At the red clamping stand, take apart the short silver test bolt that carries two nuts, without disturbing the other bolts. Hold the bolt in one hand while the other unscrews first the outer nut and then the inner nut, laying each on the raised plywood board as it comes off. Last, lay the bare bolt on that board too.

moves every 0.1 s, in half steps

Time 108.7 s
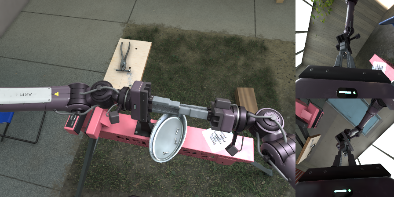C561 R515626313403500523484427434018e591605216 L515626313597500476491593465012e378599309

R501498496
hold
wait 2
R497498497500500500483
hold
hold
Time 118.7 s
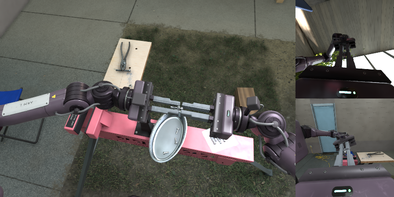C561 R516626313403500524523483596012e582581232 L515626313597500477522479595012e373627307

R491498497612498472500e493494519 L500498497388502526500
R493498499614500473500e503506503 L500498497388502526500
R494496497614500473500e500504506 L498496496389500527500
R494498494614498473500e499504507 L498498496389500527500
R494498497612500472500e495498514 L497498497388500526500e508524497
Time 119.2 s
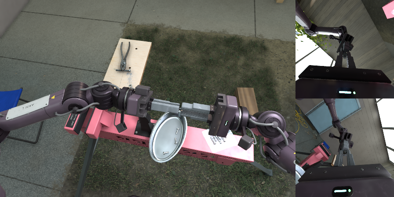C561 R516626313403500523509408538012e581580234 L515626313597500477516571569012e374635305

R496498499604500475500 L497498500395500524513
R496498499565500484500e497500511 L497498500435500516500
R496498499522500494500 L499498499479500505500
L498498496497500500500
R496498496 L498498496
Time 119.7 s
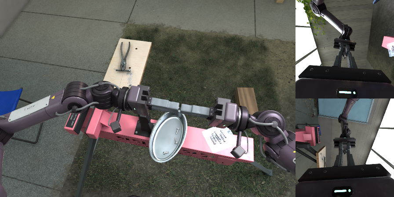C561 R516626313403500523494403478012e580579235 L515626313597500477503599515025e375638304

hold
R497500497492500503500 L497498500508500497500
R497498497454500511500 L496498499548500487500
R499498499411500521500 L496498499590500478500
R498496496393500525500 L496498499607500475500e493470507
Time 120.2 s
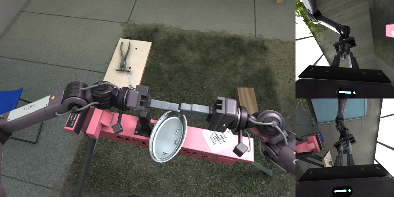C561 R516626313403500523501400503012e582581233 L514626313597500477510592539025e374637305

R498498496390500526500 L496498499610500474500
R499498499390500526500 L497498497611500473500
R497500497390500526500e514524485 L497500497611500473500e497474506
R497500497390500526500 L497500500611500473500
R497498497390500526500 L497498497611500473500
